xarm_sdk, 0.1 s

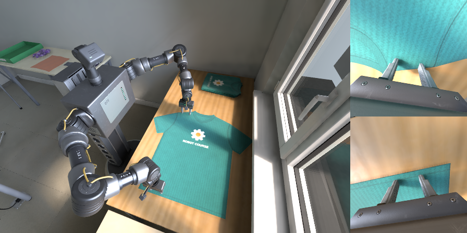R 486 -306 20, 0 0 -100, -100 -3 0, 53. L 476 320 20, 0 0 -100, -100 -3 0, 53. Base. Camera 712 -529 963, -24 62 -75, 94 33 -3
right.set_servo_cartesian([486.0, -306.1, 19.8, 179.8, 0.2, -88.5])
right.set_gripper_position(413)
left.set_servo_cartesian([475.8, 319.6, 20.3, -179.9, 0.0, -88.5])
left.set_gripper_position(410)
base.move(0.0, 0.0, 0.0)

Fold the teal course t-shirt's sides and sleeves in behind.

right.set_servo_cartesian([486.1, -306.3, 13.8, 179.9, 0.2, -88.5])
left.set_servo_cartesian([475.3, 318.7, 13.6, -179.9, -0.1, -88.5])
